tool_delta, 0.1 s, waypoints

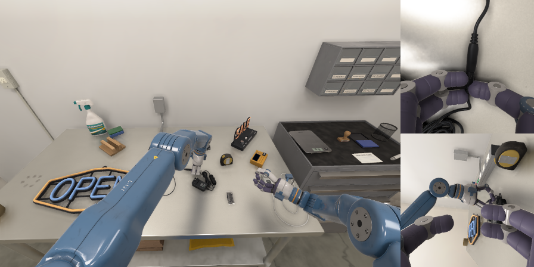R 233 574 451, -76 4 64, 15 98 11, 30, tips 0 -24 130, 12 23 131, -12 23 130. L -41 714 589, -21 98 -1, -3 0 100, 0, tips 0 10 130, 12 -7 131, -12 -6 130. Camera 1597, -1 61 79, 100 1 0

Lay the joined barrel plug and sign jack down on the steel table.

R500501502500500500499t500499500i500500500m500501500 L500501501499484500500t500482487i500515491m500513491
